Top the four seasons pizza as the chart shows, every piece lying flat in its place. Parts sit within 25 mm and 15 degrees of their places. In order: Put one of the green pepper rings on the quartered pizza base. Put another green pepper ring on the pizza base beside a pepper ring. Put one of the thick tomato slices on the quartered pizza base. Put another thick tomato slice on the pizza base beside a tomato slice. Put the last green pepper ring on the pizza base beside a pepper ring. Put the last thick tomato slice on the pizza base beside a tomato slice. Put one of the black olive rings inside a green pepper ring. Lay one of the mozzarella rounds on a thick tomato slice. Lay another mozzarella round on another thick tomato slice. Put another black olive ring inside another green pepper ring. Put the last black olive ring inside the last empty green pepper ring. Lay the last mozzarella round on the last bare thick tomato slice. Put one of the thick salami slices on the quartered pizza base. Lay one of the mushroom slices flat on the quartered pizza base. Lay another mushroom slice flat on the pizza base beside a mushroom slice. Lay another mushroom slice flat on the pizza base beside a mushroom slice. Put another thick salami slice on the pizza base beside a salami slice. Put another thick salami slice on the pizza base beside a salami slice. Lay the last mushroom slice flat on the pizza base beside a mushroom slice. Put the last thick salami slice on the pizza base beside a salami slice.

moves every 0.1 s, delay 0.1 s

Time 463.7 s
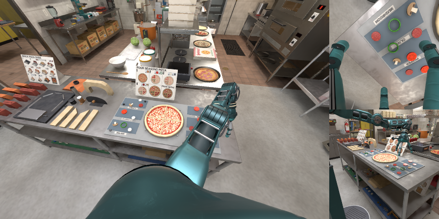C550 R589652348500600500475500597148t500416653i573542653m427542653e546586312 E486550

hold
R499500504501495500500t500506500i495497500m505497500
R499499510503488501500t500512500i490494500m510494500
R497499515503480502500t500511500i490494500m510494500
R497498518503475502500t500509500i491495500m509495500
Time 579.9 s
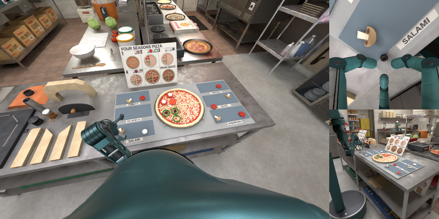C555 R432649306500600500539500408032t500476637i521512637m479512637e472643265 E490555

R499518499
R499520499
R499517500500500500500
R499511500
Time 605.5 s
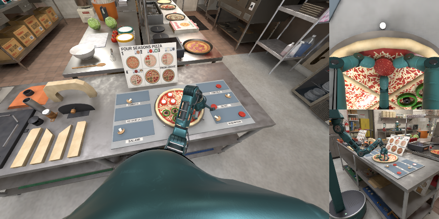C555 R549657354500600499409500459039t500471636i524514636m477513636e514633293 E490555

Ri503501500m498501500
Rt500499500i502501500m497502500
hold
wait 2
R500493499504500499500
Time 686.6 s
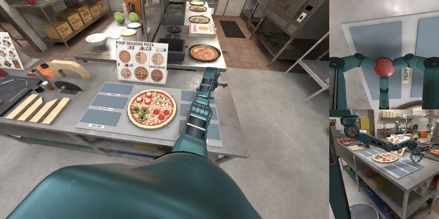C555 R575651389500600500430500429037t500473636i523513635m478513635e536600316 E525555

R486493493500498500500
R475492487499496500500
R466491482499494501500i495499499m504498499
R457493477499493501500i495499499m504498499
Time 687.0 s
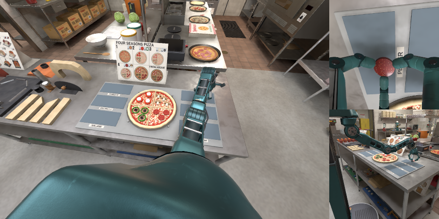C555 R567649386500600500433500426036t500473636i523513635m478513635e533606314 E525555

R453495474499492500500i495499498
R450497473499491500500i495499497
R450497474499490501500i495499497
R450498474499489501500i495499498
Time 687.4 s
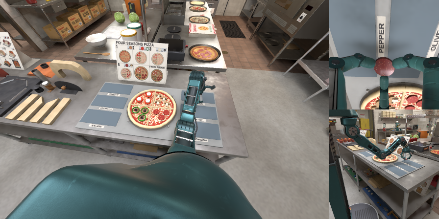C555 R548646375501600500442501418036t500473636i523513636m478513636e523620306 E525555

R451499474499489501500i496499498
R451499474499489501500i496500498
R450500474499488501500i495500498
R450501474499487500500i495500499
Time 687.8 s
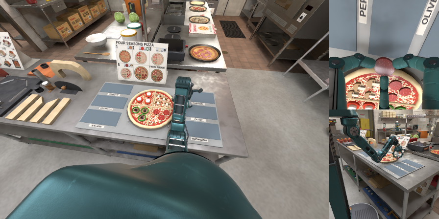C555 R530646366500600500454500411036t500473636i523513635m478513636e514629299 E525555

R450501474499487500500i495500499m504498498
R450501474499488501500i495500499m504498498
R451502474499488501500i495500498m504498498
R452504474499488501500i495500498m504498498
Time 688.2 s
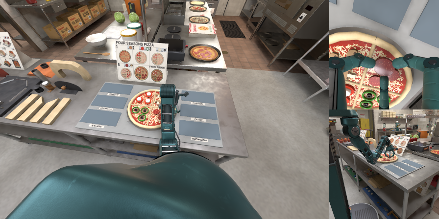C555 R506646353500600500473500404036t500473636i523513636m478513636e504635291 E525555

R453505475499487500500i495500498m504498498
R456507477499487501500i495500498m504498498
R463510480500488501500i495500498
R475515487500490501500i495500498
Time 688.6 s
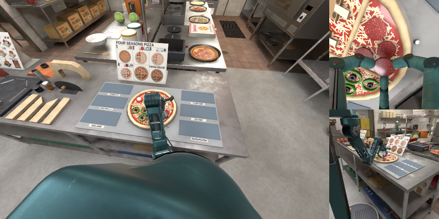C555 R489648344500600500489500401036t500473636i523513636m478513636e497639284 E525555

R486519493500492500500i495500498
R495518497499495500500i495500498
R499513499499497501500t500502499i496500498m503499498
R500506500500499501500t500501500i499500500m501500500
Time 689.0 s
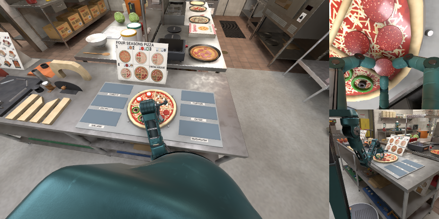C555 R482655340500600499501499400036t500473636i523513636m478513636e496642277 E525555

R500502500t500499500i501500500m499500500
Rt500498500i501501500m499501500
Rt500498500i502501500m498501500
Rt500497500i502501500m498501500
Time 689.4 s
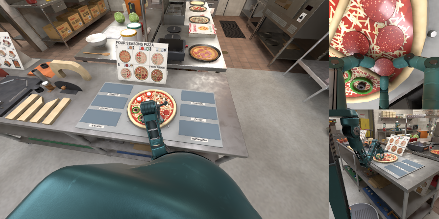C555 R482656340500600500502500400039t500471636i524514636m477513636e496643276 E525555

Ri502501500m498501500
Rm497502500
hold
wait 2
R500494500500501500500i501500500
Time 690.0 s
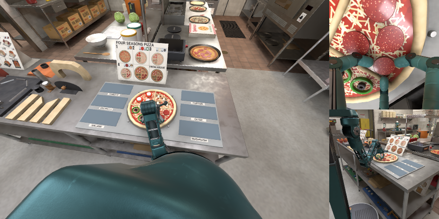C555 R482656340500600500502500400045t500469636i526515636m473515636e496643276 E525555

R499486500501502500500t500498503i504502504m497502504
R493476499501502500500t500494508i509505511m492505511
R485471498t500487515i509505514m491505514
R472472497500497500500t500484512i513508511m487508511
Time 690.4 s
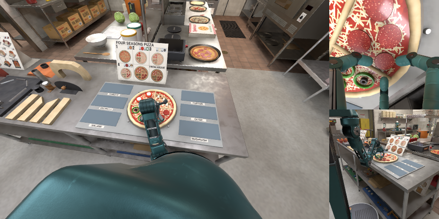C555 R482652340500600500500500400050t500467638i529516639m471517639e495641279 E525555

R460476496499492500500t500486507i512507506m488507506
R453480495500489500500
R450484495500488500500
R450487494500487500500t500498499
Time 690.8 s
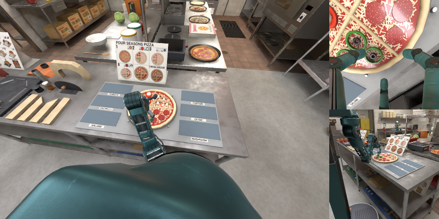C555 R468641339499600500507500400084t500450653i544525652m456525652e485636286 E525555

R450488494499487500500t500499500
R450489495500488500500t500499500
R449489495500488500500
R449490495500489501500
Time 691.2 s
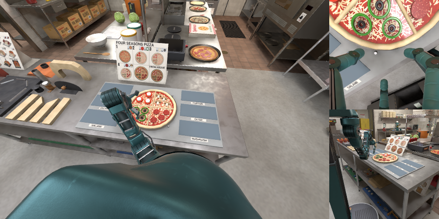C555 R445635336500600500527500404090t500447652i546527652m454527652e473630288 E525555

R450490494500491501500
R451491494500492501500
R452492495500493501500
R458494496500494501500
